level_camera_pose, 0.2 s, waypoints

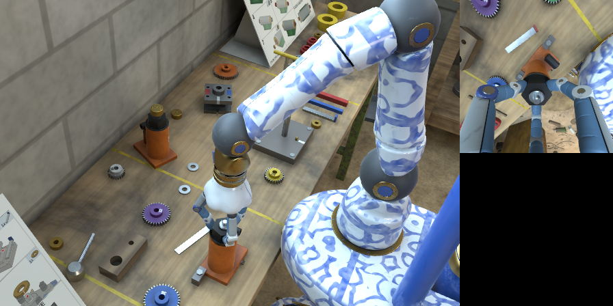R 49 825 651, 0 100 0, 96 0 -29, 36, tips 0 -26 145, 23 13 145, -22 13 145. Base. Camera 962, 5 69 72, 100 -7 0
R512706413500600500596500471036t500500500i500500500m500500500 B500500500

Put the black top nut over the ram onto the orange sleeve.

R512707413500600501544501410021t500536478i457475463m541475466 B501501500
